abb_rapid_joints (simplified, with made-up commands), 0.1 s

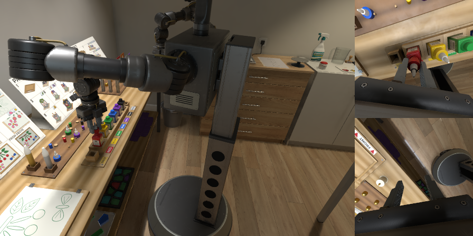R joints 128 63 -132 120 -76 10 -117, 416 -443 174, 0 0 -100, -98 18 0, 50. L joints 107 44 -118 132 -70 -1 160, 401 286 114, 0 0 -100, -26 -97 0, 27. Torso joints 730. Base. Camera -164 882 668, 26 -80 -54, -94 -34 5
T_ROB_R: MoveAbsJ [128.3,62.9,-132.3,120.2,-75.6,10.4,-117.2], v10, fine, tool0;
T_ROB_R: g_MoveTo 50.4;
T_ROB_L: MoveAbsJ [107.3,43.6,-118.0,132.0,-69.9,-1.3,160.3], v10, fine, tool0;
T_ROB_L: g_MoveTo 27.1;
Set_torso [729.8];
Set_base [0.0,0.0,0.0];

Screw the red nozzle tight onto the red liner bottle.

T_ROB_R: MoveAbsJ [128.2,62.8,-132.3,120.1,-75.6,10.4,-117.2], v10, fine, tool0;
T_ROB_L: MoveAbsJ [106.6,43.4,-118.2,131.9,-69.7,-2.0,160.2], v30, fine, tool0;
T_ROB_L: g_MoveTo 15.2;
